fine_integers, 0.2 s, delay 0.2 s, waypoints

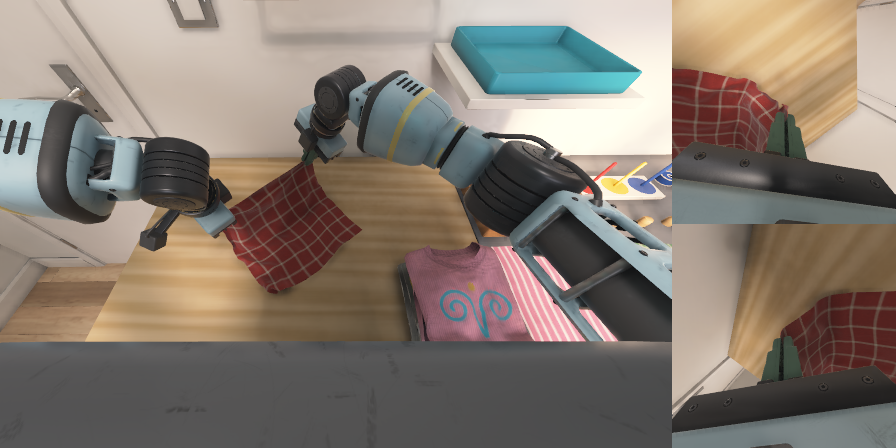R 648 70 135, 25 38 -89, -65 -62 -44, 2. L 467 247 135, 36 25 -90, 62 66 43, 2. Base. Head 0 55. Camera 173 0 531, 57 0 -82, 0 -100 0
64798,6962,13540,-24755,10243,-1209,233,46720,24733,13481,10714,26300,5491,205,0,0,0,-7,9591

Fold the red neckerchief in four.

65444,7508,12605,-24482,10068,-1368,537,47223,25267,12535,10613,26068,6008,342,-13,-21,0,-1,9591
